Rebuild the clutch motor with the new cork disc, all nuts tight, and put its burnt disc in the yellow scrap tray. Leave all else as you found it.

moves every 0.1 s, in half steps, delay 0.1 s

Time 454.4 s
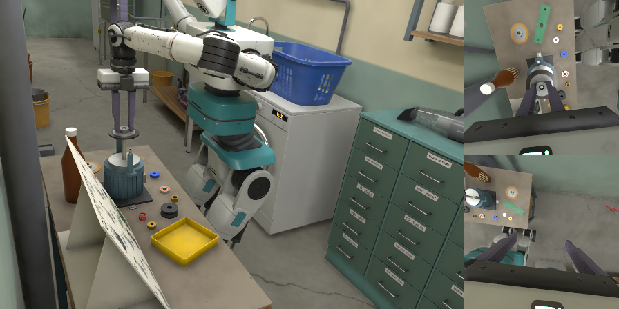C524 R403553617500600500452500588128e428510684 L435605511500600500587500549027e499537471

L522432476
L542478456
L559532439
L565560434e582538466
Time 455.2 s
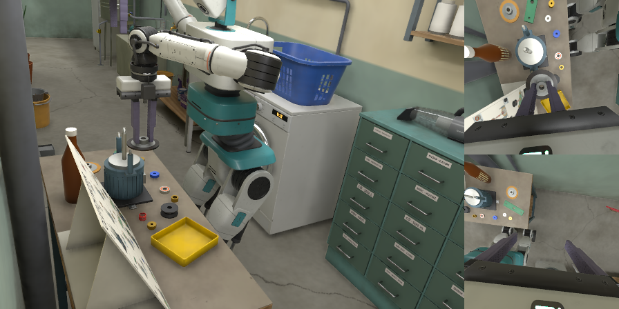C524 R403553617500600500452500588128e428510684 L455607491500600501587500549027e524543462

L562564436
L564564435
L564562435
L563562437
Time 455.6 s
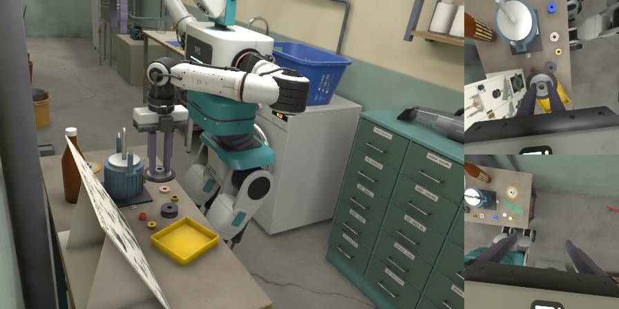C524 R403553617500600500452500588128e428510684 L470623475500600501587500549027e547555462

L562564436
L560564438
L557562442
L541562458
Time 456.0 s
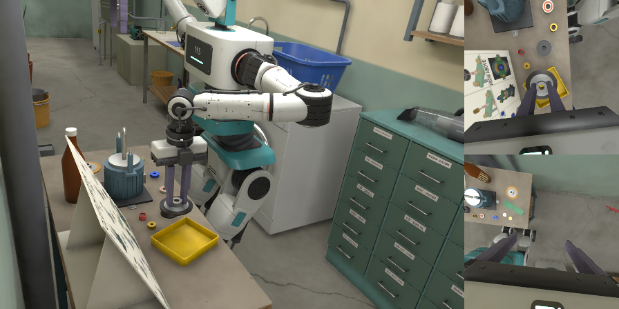C524 R403553617500600500452500588128e428510684 L484637461500600501587499549027e559560466

L523558475
L510536490
hold
hold
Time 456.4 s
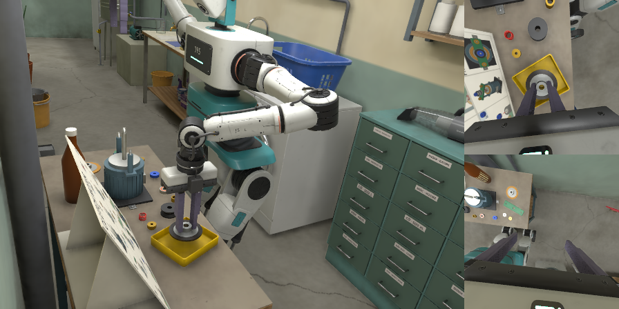C524 R403553616500600500452500588128e428510684 L489647456500600500587500549027e561561467

hold
hold
hold
L501516498
L500534497
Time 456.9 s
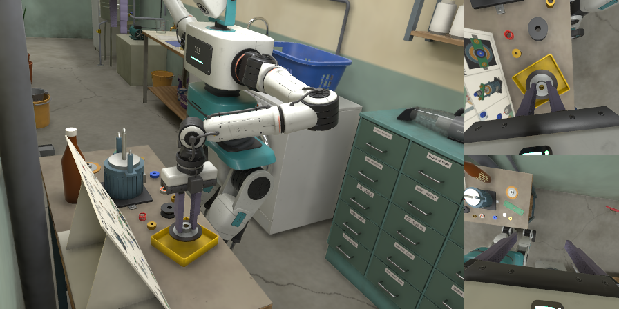C524 R403553617500600500452500588128e428510684 L489648456500600500587500549027e560561467

L500538497
L498532499
L500526500
L500518500
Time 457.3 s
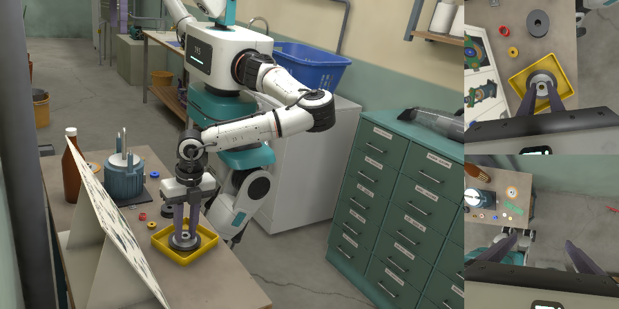C524 R403553617500600500452500588128e428510684 L488656456500600500587500549027e558562466

L500510500
hold
hold
L500500500
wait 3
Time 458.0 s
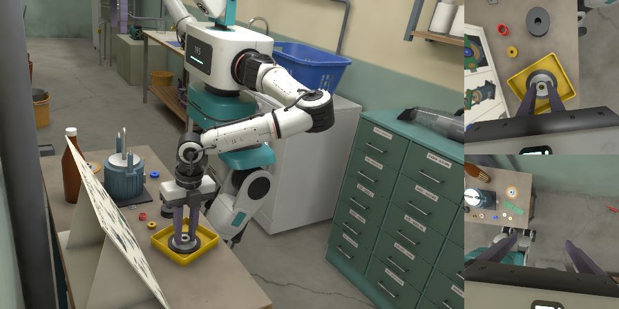C524 R403553617500600500452500588128e428510684 L488656456500600500587500549027e558562466

L500500500500500500516
hold
hold
hold
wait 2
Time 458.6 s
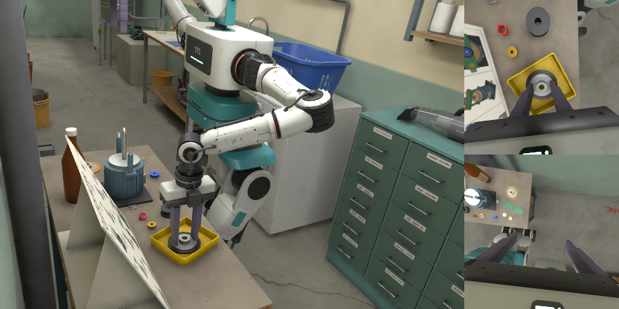C524 R403553617500600500452500588128e428510684 L488656456500600500587500549043e558562466

L500480500
L501458506
L497450525
L490454547
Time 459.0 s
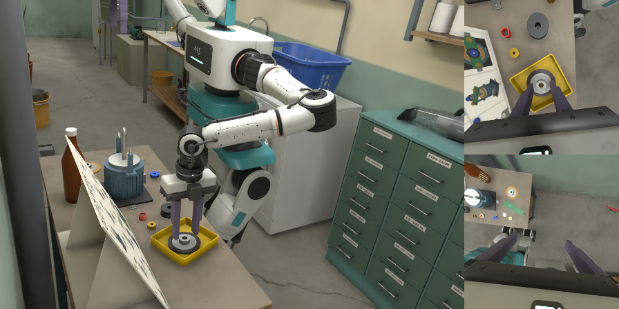C524 R403553617500600500452500588128e428510684 L488649458500600500587500549043e560561467

L485472575
L482492596
L481500605
L479502606
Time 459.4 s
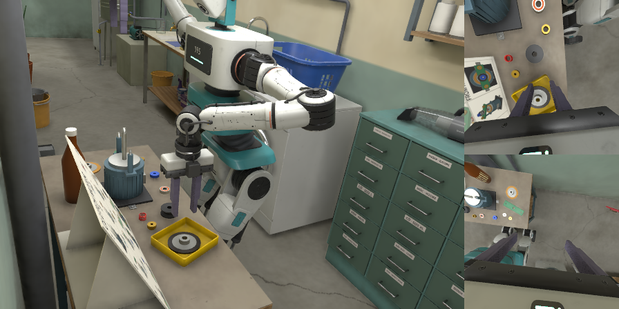C524 R403553617500600500452500588128e428510684 L485645475500600500587500549043e558561466

L479502606
L479500606e428494480
L473500604e410492481
L467500602e392496486
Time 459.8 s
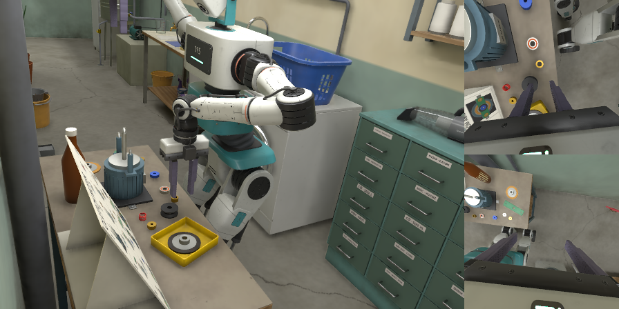C524 R404553617500600500452500588128e428510684 L480645498500600499587500549043e546561462

L461500601
L455500596
L447502593
L439502587
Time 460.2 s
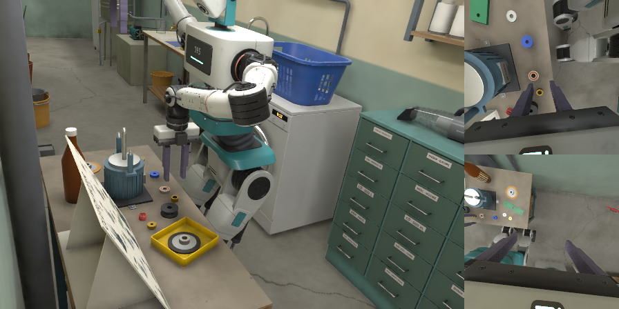C524 R403553617500600500452500588128e428510683 L471646520500600500587500549043e519561461

L431500581e378506545
L423500575e390504553
Re500500500 L416500565e403504555
L408500554
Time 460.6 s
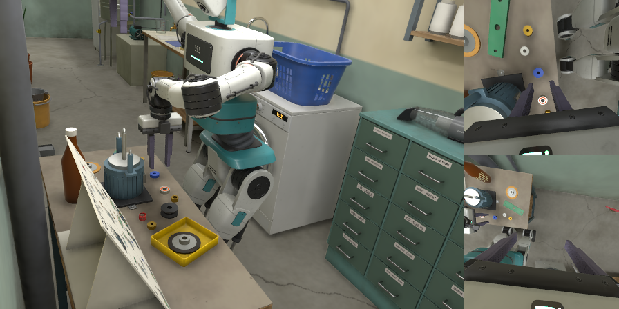C524 R403553617500600500452500588128e428509684 L453646539501600500587499549043e486563474

L401500541
L397498529
L395502518
L392502505
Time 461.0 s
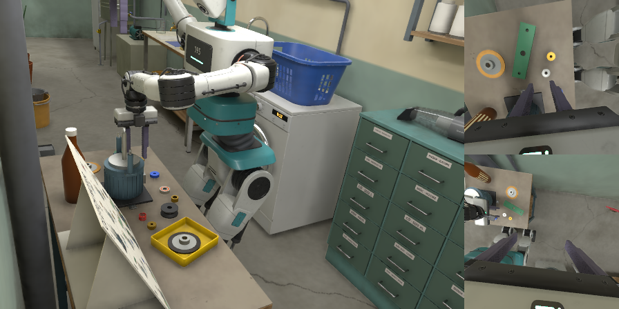C524 R403553617500600500452500588128e428510683 L430646546501600500587499549043e472564486

L392502495
L393500491e463502550
L393502487e460498558
L397506485e461508563
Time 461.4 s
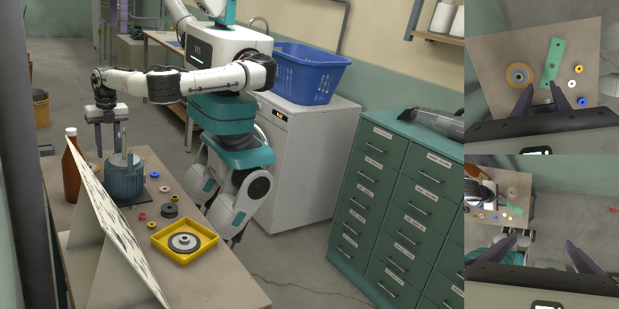C524 R403553617500600500452500588128e428510684 L407646545501600501587498549043e463565498

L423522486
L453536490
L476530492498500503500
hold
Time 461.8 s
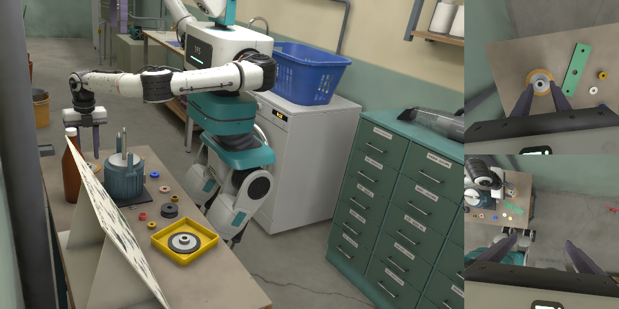C524 R403553617500600500452500588128e428510684 L395651544501600500587499549043e459570508

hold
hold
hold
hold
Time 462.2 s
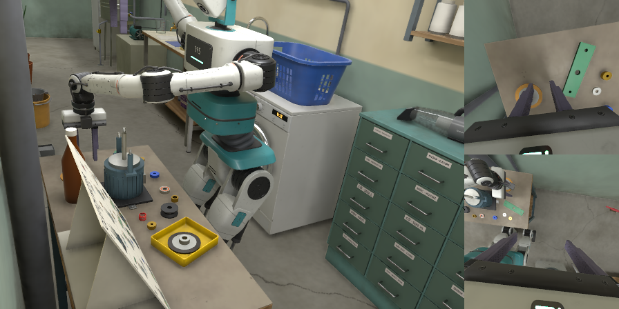C524 R403553617500600500452500588128e428510684 L395652543500600500587500549043e459570507

L495496484500486500500
L489492467500470500500
L487490461500464500500
L487492461500464500500
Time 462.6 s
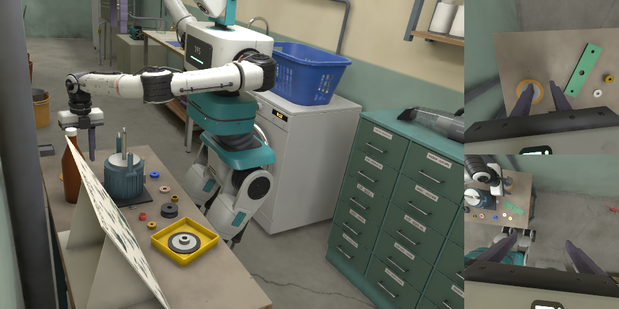C524 R403553617500600500452500588128e428510684 L393650538500600500577500564043e460569506

L487502463500466500500
L490514470500470500500
L495526484500482500500
L498530496
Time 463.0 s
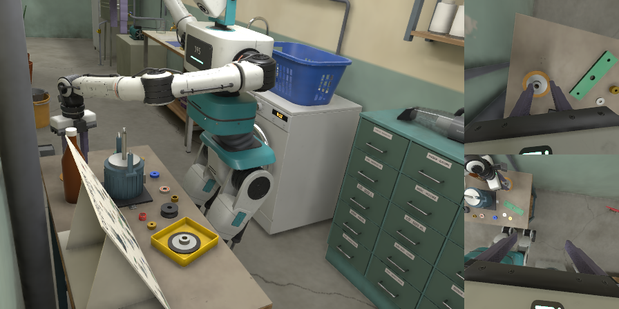C524 R403553617500600500452500588128e428510684 L391653532500600500561500579043e460571506

L498526499
L500520500
hold
L500518500501502498460
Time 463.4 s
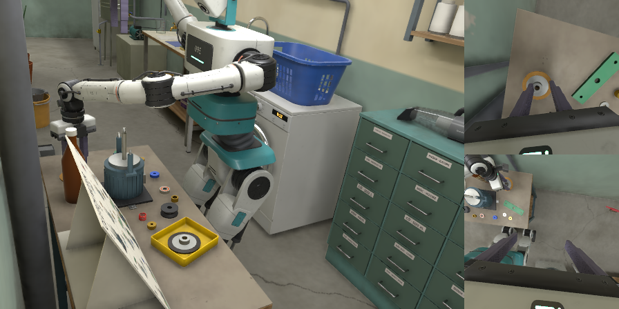C524 R404553617500600500452500588128e428510684 L391655532499600500561501579043e460573507

L500518500501502498460
L503518500501500498460
hold
L504518501502500497469
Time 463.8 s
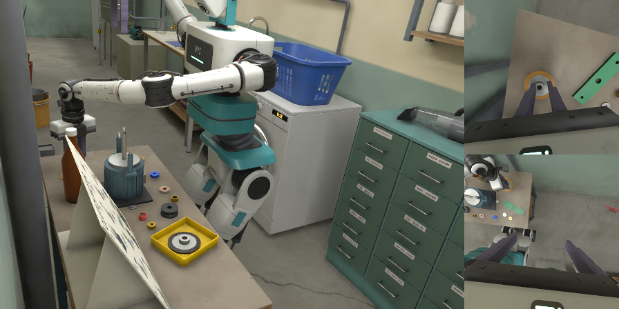C524 R404553617500600500452500588128e428510684 L390655532499600499561501579010e460573507

hold
L502518497
hold
hold
hold
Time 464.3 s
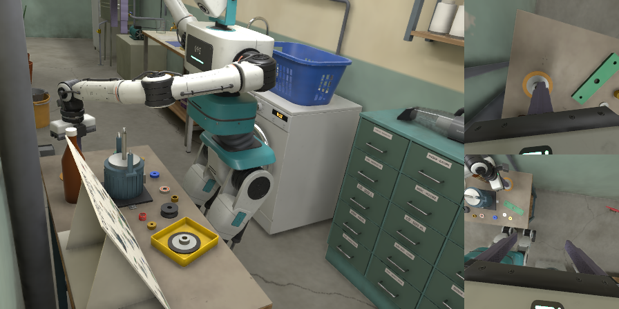C524 R404553617500600500452500588128e428510684 L390655532500600500561500579000e460573507

L502500497e500494497
L502484497500500500540e499482492
L498478496500494500540
L495484489500486500540
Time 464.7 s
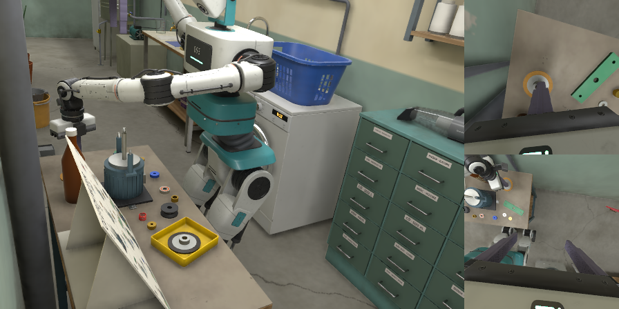C524 R403553616500600500452500588128e428510684 L390653531500600500561500579000e460571506

L494494488501484498540
L494498488500484500523
L496500495500490500500
hold
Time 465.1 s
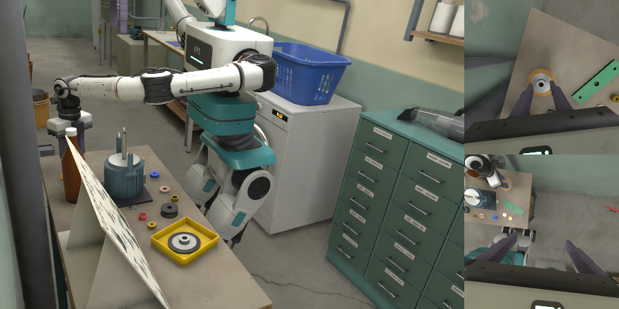C524 R403553617500600500452500588128e428510684 L389652529500600500551500586044e459570506

hold
hold
L502514501
L503526500
L501528498499500502500
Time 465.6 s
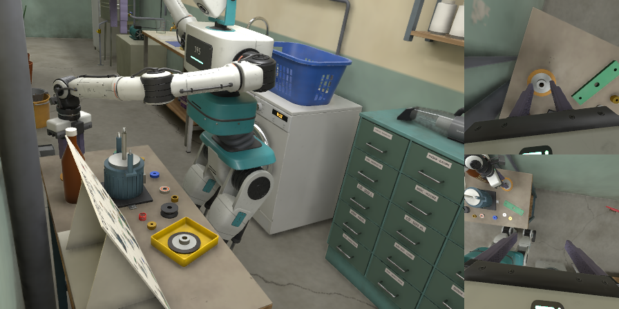C524 R403553617500600500452500588128e428510684 L389653529501600500551500586044e459571507

L498522499
L500512500
hold
L500500500
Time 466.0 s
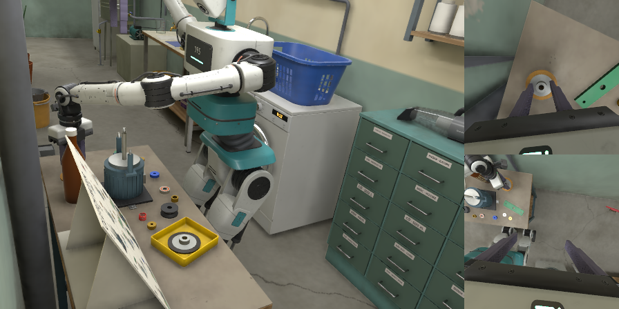C524 R403553617500600500452500588128e428510684 L390657529500600500551500586044e460573507

L501500498500500500460
L500500500500500500460
L500500500500500500460
hold
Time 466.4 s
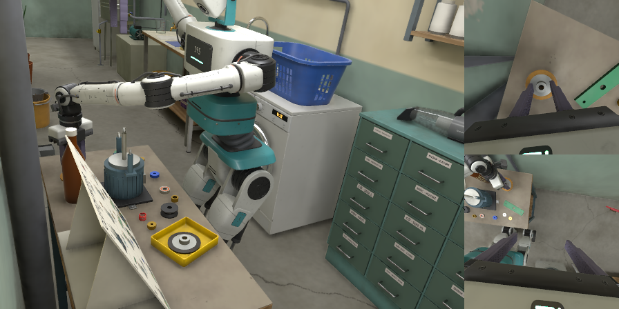C524 R403553617500600500452500588128e428510684 L390657529500600500551500586028e460573507

L500500500500500500472
hold
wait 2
L500484500
L500466500
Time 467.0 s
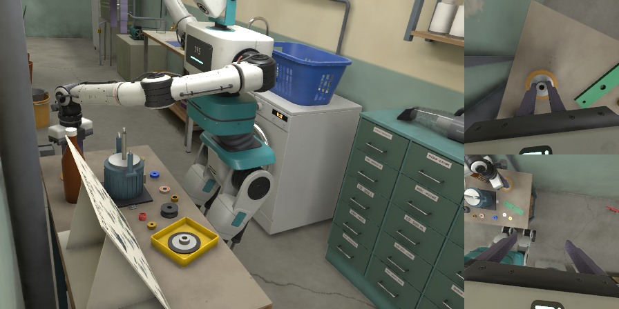C524 R403553617500600500452500588128e428510684 L390657529500600499551500586027e460573507

L505446496
L514432495501502498500
L527416490501506498500e519448457
L539408484501510498500e526440447
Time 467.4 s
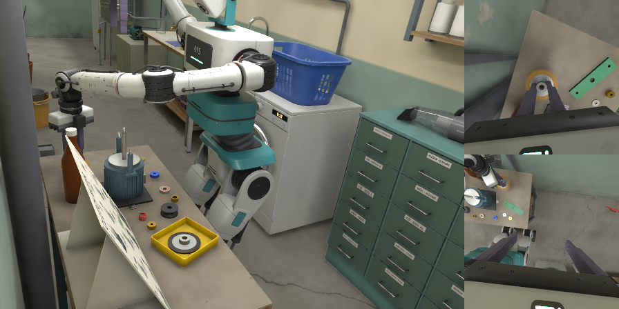C524 R403553617500600500452500588128e428510684 L393642528500600500553500585027e462565500

L545406483501510498500
L545406483501510498500
L546406481501510498500
L549406481501510498500
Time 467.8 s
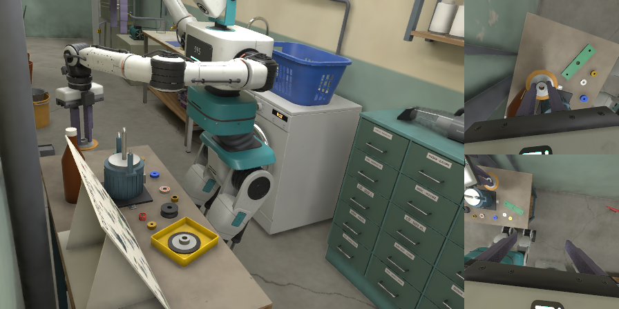C524 R403553617500600500452500588128e428510684 L401623524499600500558500581027e468556492

L554410480500510497500e540452465
L559416476498510499500e547454463
L567424472500510500500e552466459
L577436469501512498500e559474456
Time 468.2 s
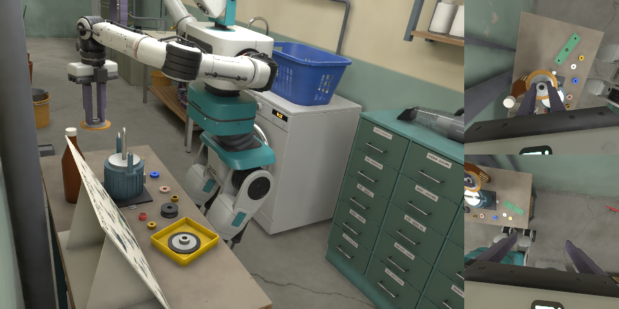C524 R403553617500600500452500588128e428510684 L413604519499600500564501576027e477546483

L586454466501512498500e569484453
L588476465500510497500e573494454
L569508473500508497500
L541534485
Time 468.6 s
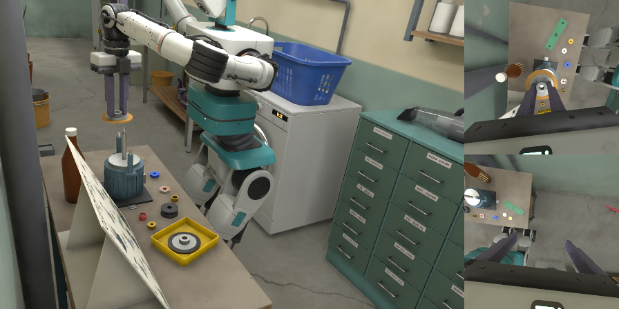C524 R404553617500600500452500588128e428510684 L433597512499600500571501570027e495543471

L518530493
L504510498501500498500
L500500500
hold
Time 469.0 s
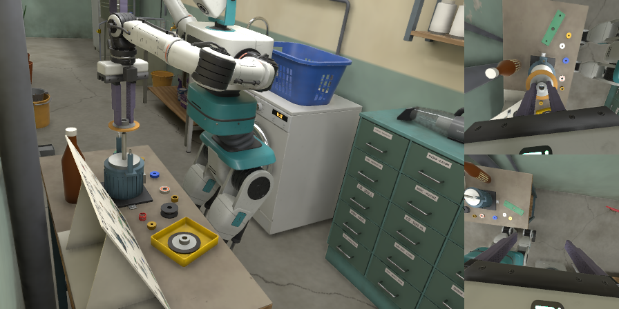C524 R403553617500600500452500588128e428510684 L435600511500600500571500570027e497545469

L500502500
L500508500
L500516500
L500522500
L500528500
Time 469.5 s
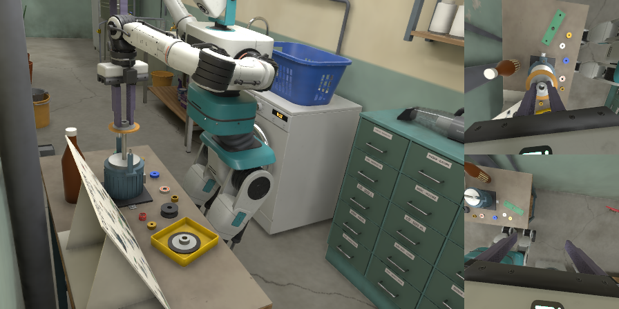C524 R403553617500600500452500588128e428510684 L435603511500600500571500570027e497546469

L498536499
L500544500
L500554500
L500562500e504522495
